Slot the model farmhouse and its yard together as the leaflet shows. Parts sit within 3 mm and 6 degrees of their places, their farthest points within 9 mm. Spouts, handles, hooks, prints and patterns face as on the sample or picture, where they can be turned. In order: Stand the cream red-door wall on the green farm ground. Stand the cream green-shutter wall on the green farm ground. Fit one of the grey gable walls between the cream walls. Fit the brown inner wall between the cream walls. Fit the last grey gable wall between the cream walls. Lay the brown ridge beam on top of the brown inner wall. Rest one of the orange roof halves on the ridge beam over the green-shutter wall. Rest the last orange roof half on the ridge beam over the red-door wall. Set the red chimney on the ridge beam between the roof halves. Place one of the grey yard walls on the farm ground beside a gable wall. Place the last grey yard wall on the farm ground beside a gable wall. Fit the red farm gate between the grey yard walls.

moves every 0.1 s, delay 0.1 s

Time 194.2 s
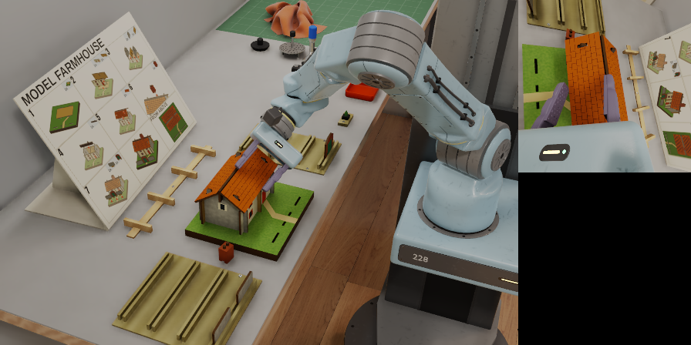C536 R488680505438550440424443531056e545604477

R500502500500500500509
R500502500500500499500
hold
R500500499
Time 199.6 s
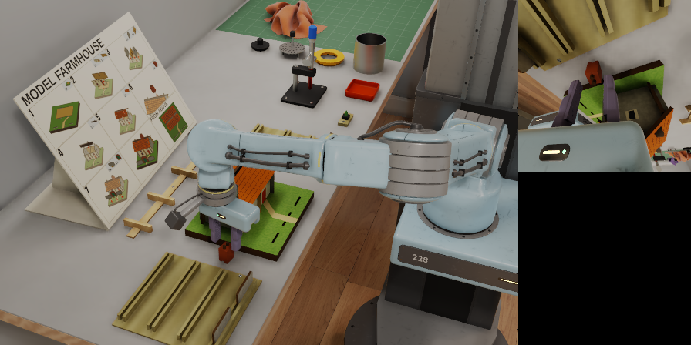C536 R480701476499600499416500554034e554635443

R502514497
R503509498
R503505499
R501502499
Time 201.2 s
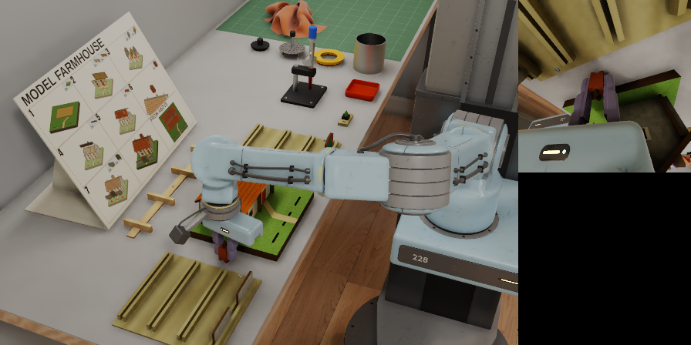C536 R481705475499600499416500554017e554636442

R500465503500499500500e505482507
R502456509e505475511
R503452516500498499500e505471515
R505454525500497499500e502472518
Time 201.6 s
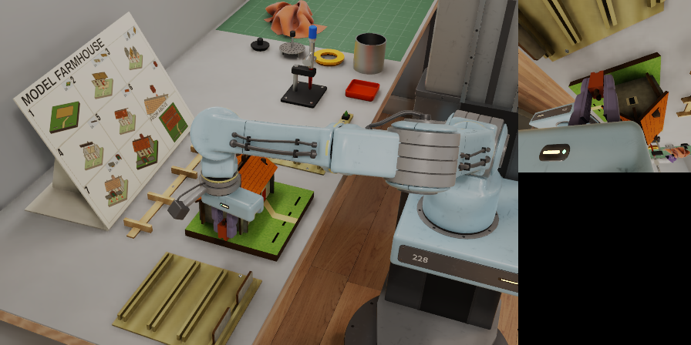C536 R481690476499600499415500553017e556628445

R506461534500496500500
R508470541500494500500
R509478548500493500500
R509489548500494500500e488492516
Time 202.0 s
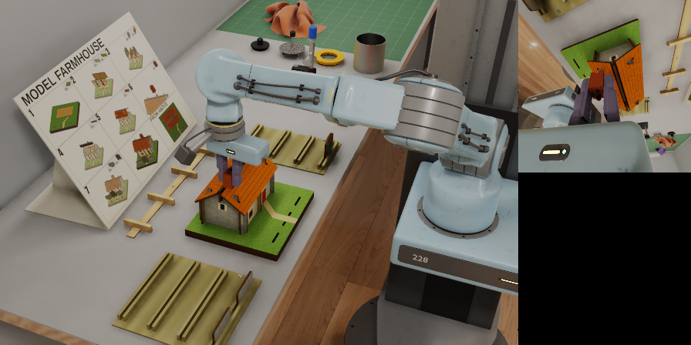C536 R484671493500600498411501546017e555615455

R509496547501494500500
R507502539501495500500
R505506527500497500500
R503508516500498500500
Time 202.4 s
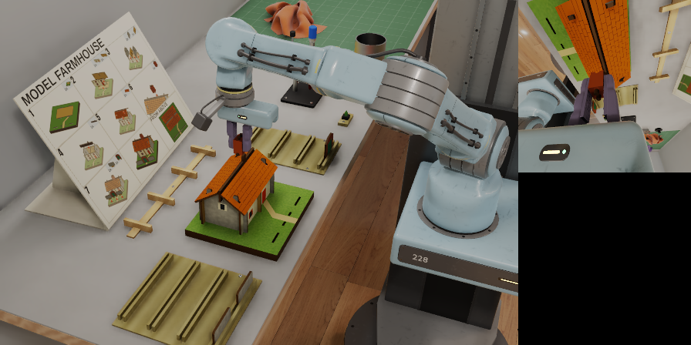C536 R487670512499600498408500539017e550614461

R501508508
R500506502
hold
hold
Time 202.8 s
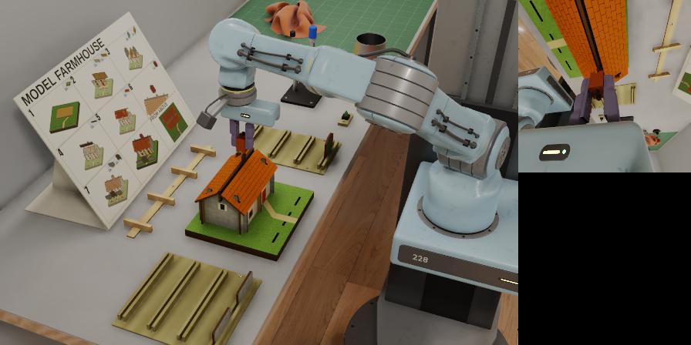C536 R488673515500600498407500538017e548615461

R500500500
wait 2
R500502500
R501504500
R501505499
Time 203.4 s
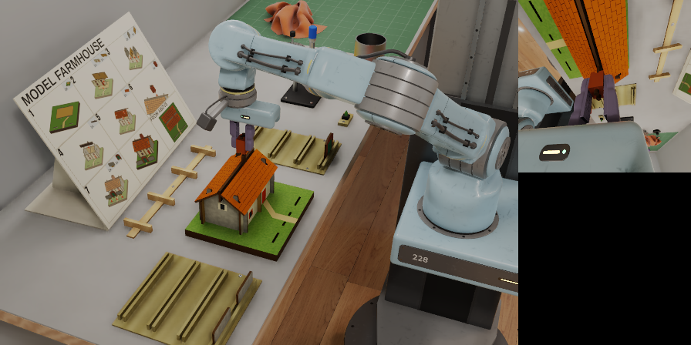C536 R488674515500600498407500537017e548615461

R500504499
R500503500
R500503501
R500504500
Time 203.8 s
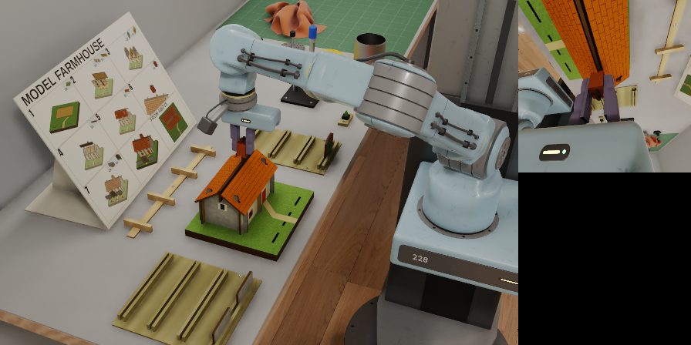C536 R488676515500600498407500537017e548616460

R500505500
R500506500
R499509500e496509495
R500511500e496510494
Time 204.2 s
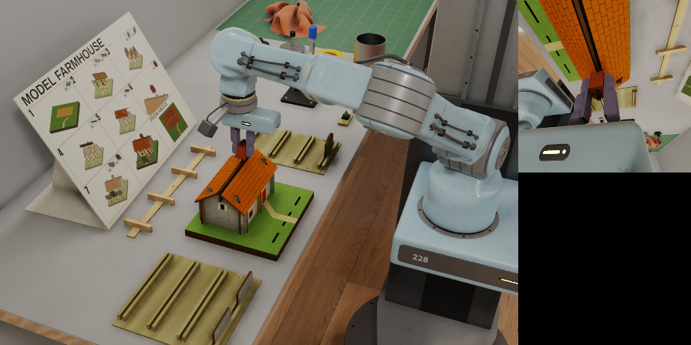C536 R488677515500600498407500538017e547617460

R500511499e497507496
R500510499500500500500e498505498
R500509500
hold
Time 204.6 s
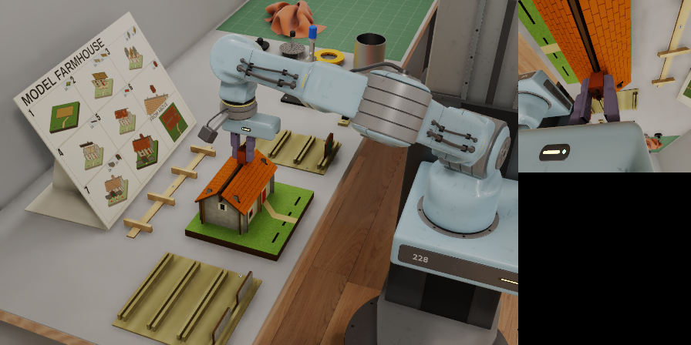C536 R488680515499600498407500537017e546619459

hold
R500504499
R500501499
R500500500
hold
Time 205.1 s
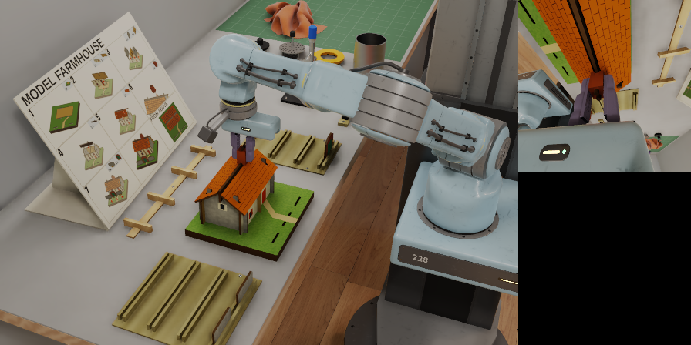C536 R488680515500600498407500537017e546619459

hold
R500500500500500500513
hold
hold
hold
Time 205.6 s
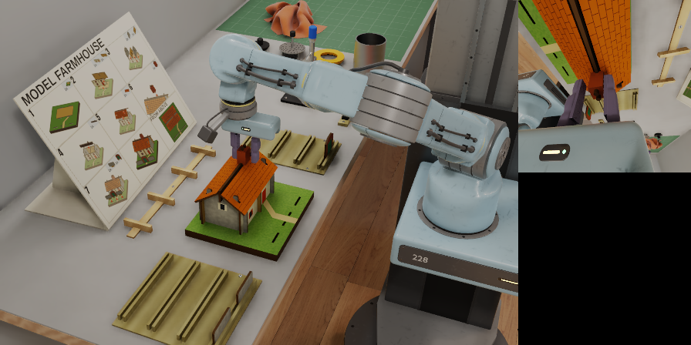C536 R488680515500600498407500537030e546619459

hold
hold
R499495500
R498488500
R499480500
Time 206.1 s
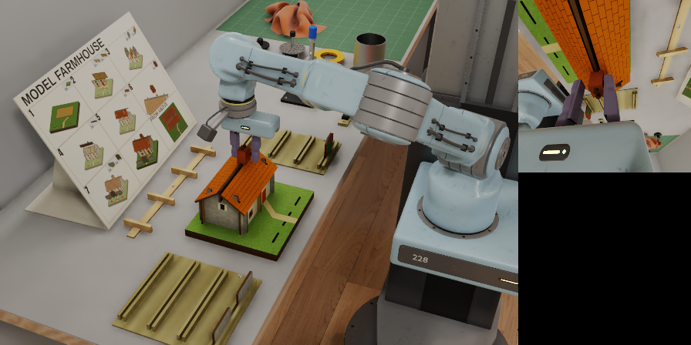C536 R488677515500600498407500537030e547617460

R499477497499500501500
R500485487495500502500
R501497477491500503487
R501507466488500505500e515491496
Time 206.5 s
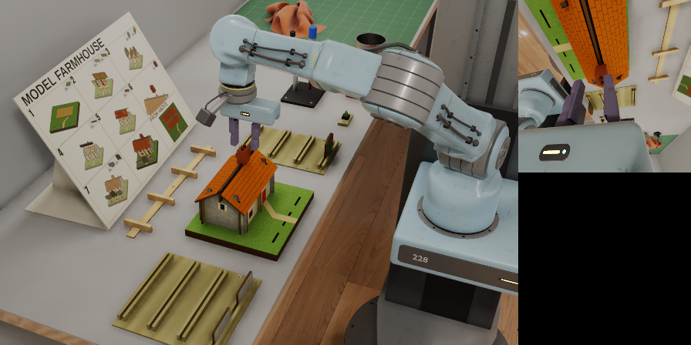C536 R488671509497600491407501537028e552611462

R501512459485500507500e516492494
R502515454483500508500e517491495
R502515453482500508500e516492497
R502515453482500507500e514493498
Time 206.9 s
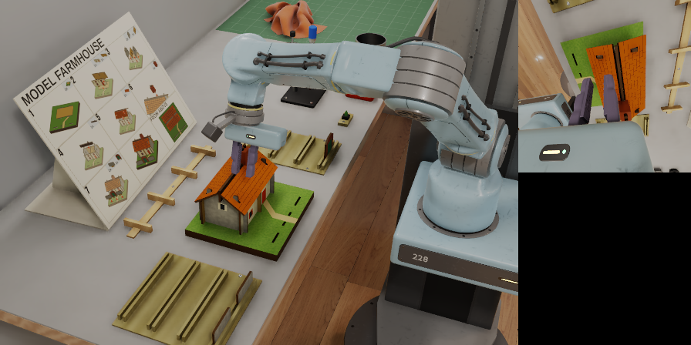C536 R489677490487594467407500538017e559608460

R502515454482500507500e511494499
R502515453482500508500e509496498
R502514454482499508500e507498498
R502513456483499507500e504500498
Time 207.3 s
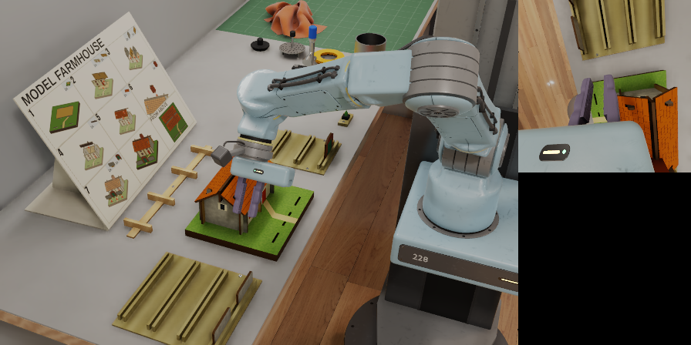C536 R490683472478581446407500538017e562607459

R502513459484500507500e501502497
R502514465486500506500
R501514475490500504500
R500512486494500503500
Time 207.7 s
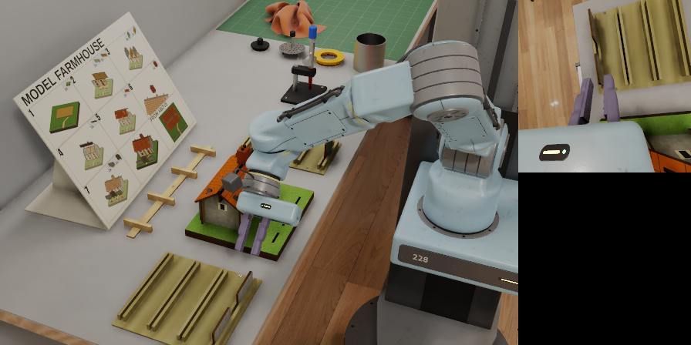C536 R491690455472564429407500537017e562608457

R501510493
R500506497499500500500
R500503499499500500500
hold
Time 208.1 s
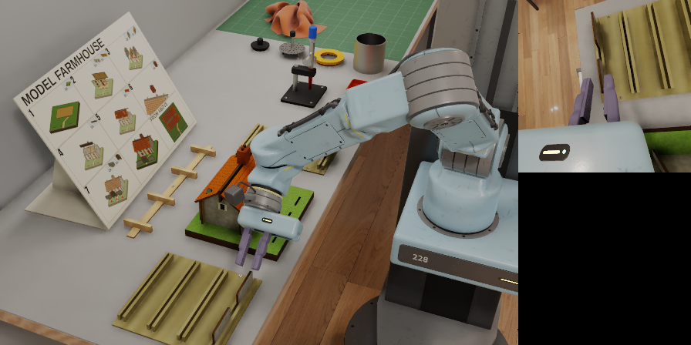C536 R491693453471562427407500538017e561610456

hold
hold
R500504497
R499509493
R499514491
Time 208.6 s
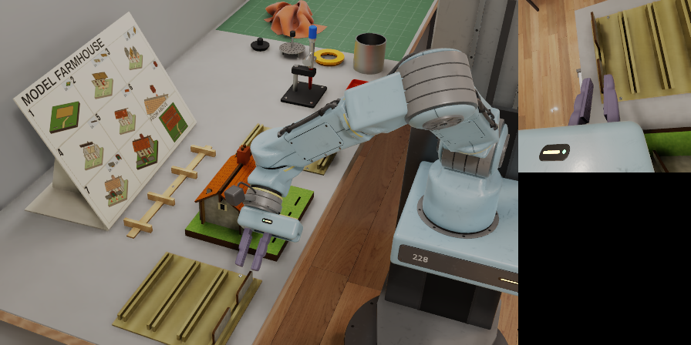C536 R491694452471562427407500537017e560611455

R498516490
R499515492
R500512494
R500507497
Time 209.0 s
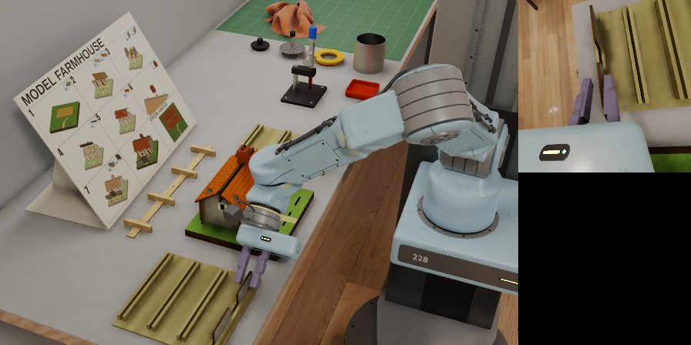C536 R491700448471562427407500537017e559616453

R500503498
hold
hold
R500500500500500500483
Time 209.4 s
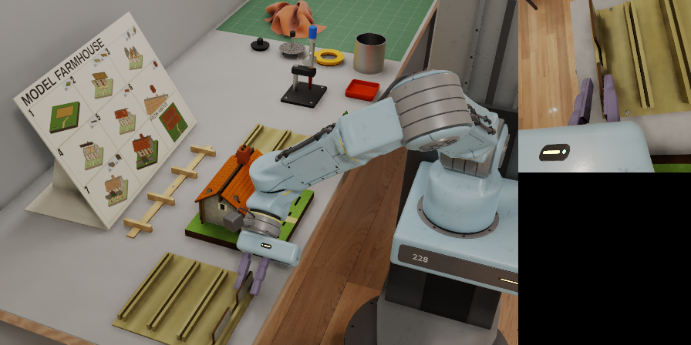C536 R491702447471562427407500537017e559616452

hold
hold
hold
hold
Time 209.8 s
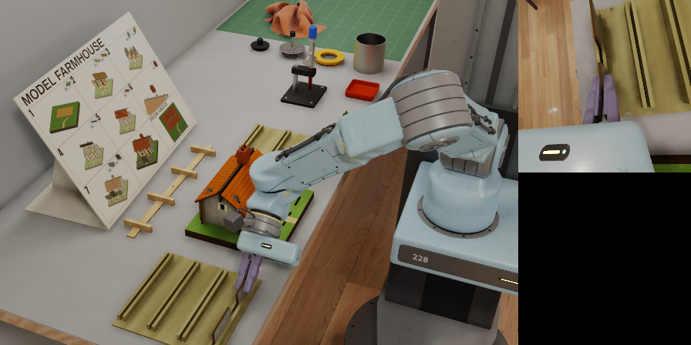C536 R491702447471562427407500537003e559616452

hold
hold
hold
R500495501
R500489502
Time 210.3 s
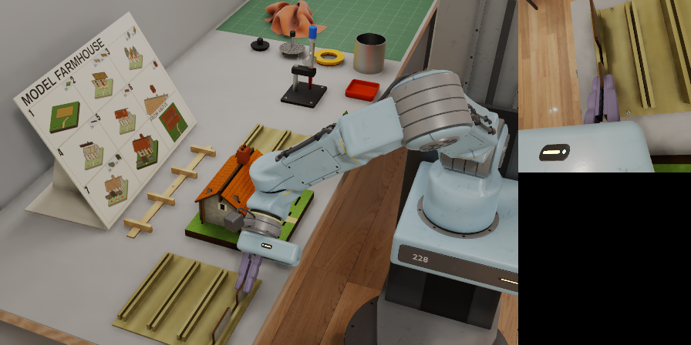C536 R491701447471562427407500537003e559615452

R501484506
R504483511
R510487522e503489509
R514493533
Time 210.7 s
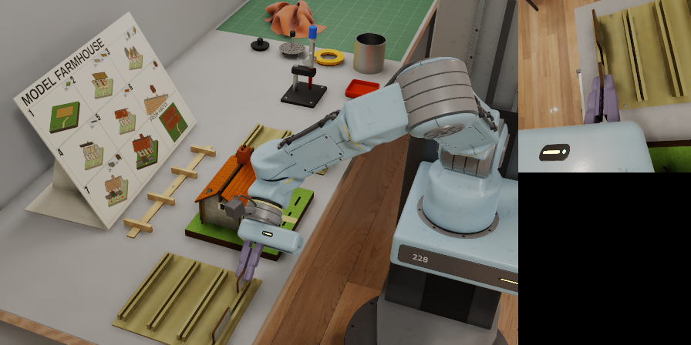C536 R493695451471562427407500537003e561610456

R516498541
R518499544
R518500542
R516501538e485497516
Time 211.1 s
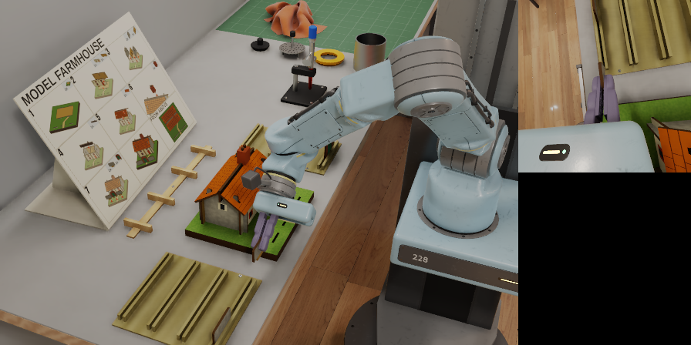C536 R500694469470562427407500538003e556606464

R512503531
R508506521
R505507512
R502507505
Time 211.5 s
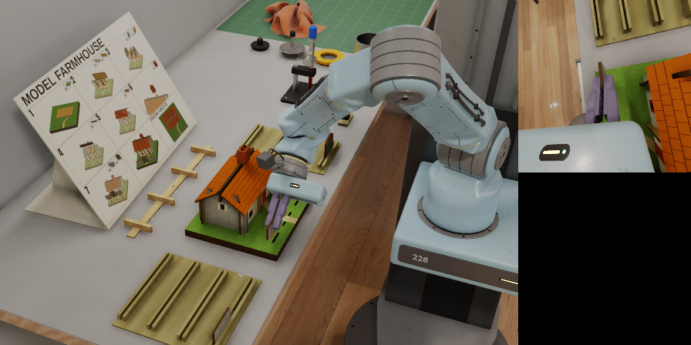C536 R504695481471562427407500537003e550607469

R500505502
hold
R500501500
hold
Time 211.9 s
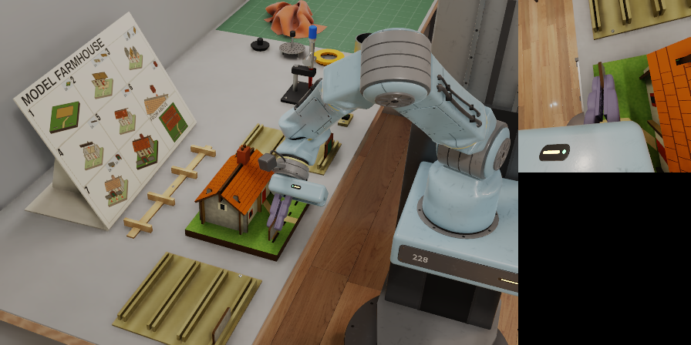C536 R504697482471562427407500537003e548608469

hold
hold
R500502499
R501504499
R501505500
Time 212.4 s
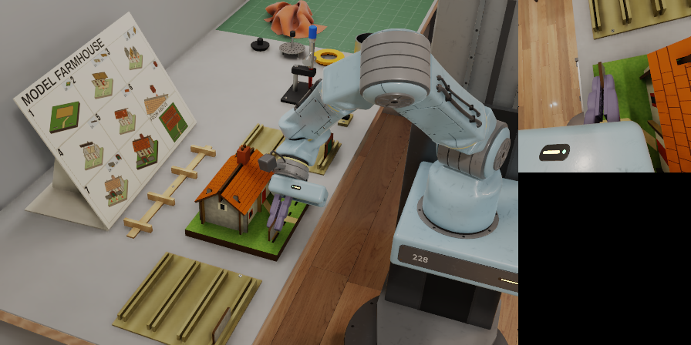C536 R504698482471562427407500537003e548609468

R500504500
R500503500
R500504500
R500506500
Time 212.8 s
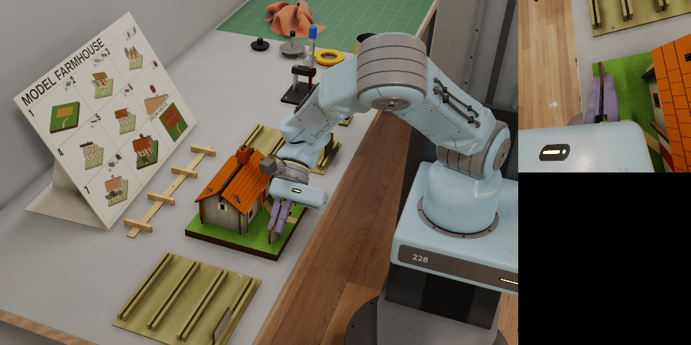C536 R505699482471562427407500537003e546610468

R500508500
R500508499
R500506499
R500507499
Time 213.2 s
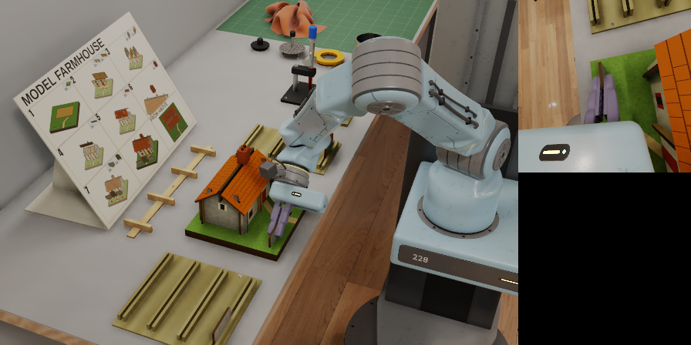C536 R505701482470562427407500537003e545611468

hold
R500504499
R500502500
R499501500
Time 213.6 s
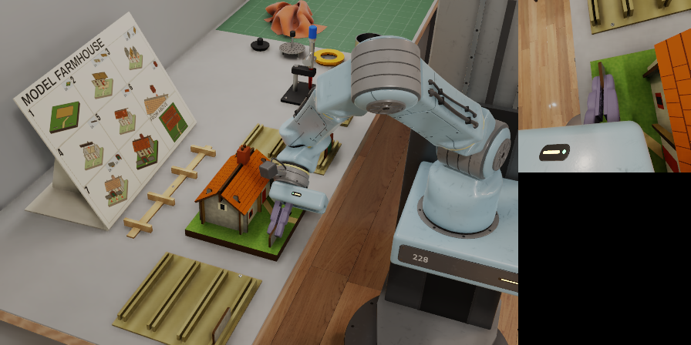C536 R505701482470561427407500537003e545611469

hold
hold
R500501500500500500511
hold
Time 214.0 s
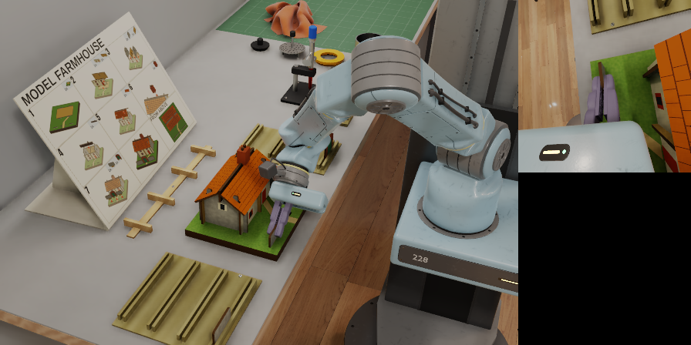C536 R505701482471561427407500537005e545611469

hold
hold
hold
hold
R499495500
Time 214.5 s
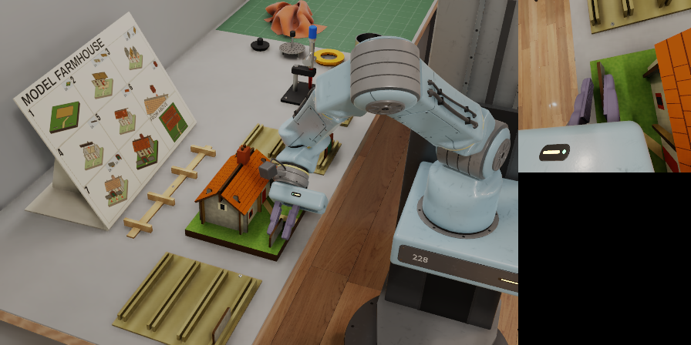C536 R505701482471561427407500537017e545611469

R498489500
R498483500
R498479497e517487498
R495481488
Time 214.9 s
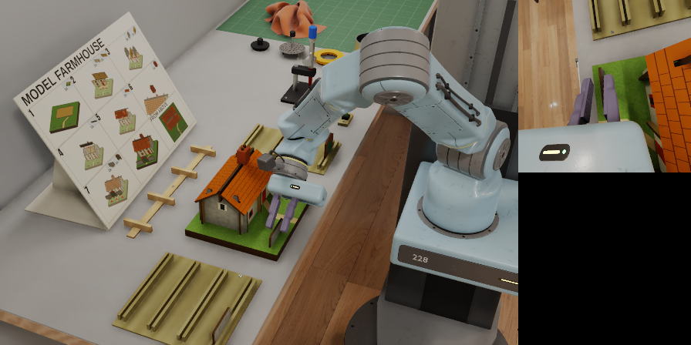C536 R504696482471561427407500537017e548608469

R490487477
R485493466499500500500
R482496458
R480498454499500501500
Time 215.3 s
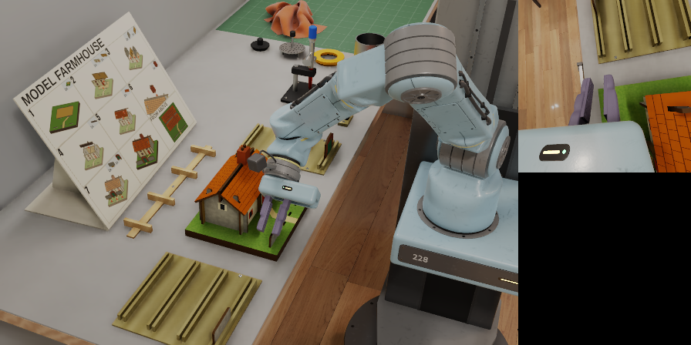C536 R498690468471561426407501537017e558605464

R479498454498500502500e512510480
R480498455
R480498455
R481498457499500501500
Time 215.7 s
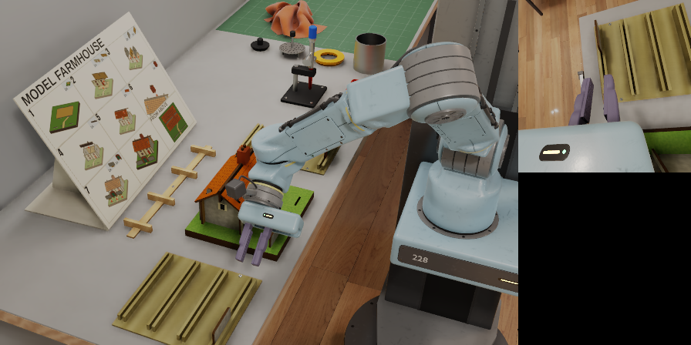C536 R491690450470559425407500537017e562608458

R482500460
R487503470499501500500
R491506479
R494506488499500501500
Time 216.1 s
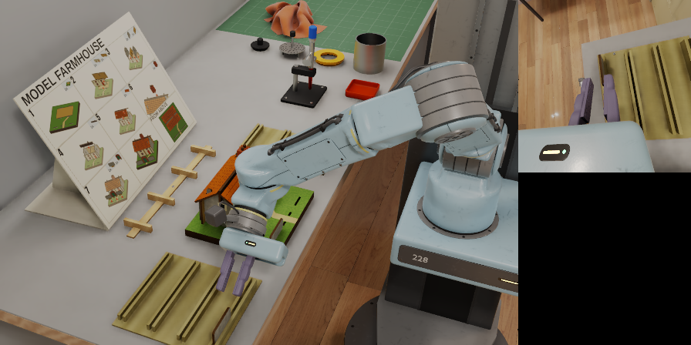C536 R484691433470558425407500538017e563614452

R497507495
R499505499
hold
R500501500
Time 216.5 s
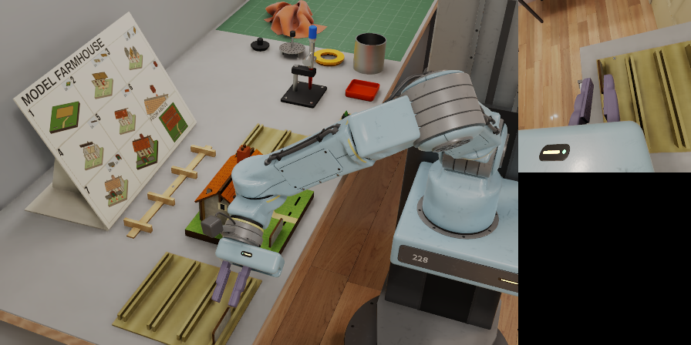C536 R483693432469558424407500537017e562615451

hold
hold
hold
R500504497
R500508493
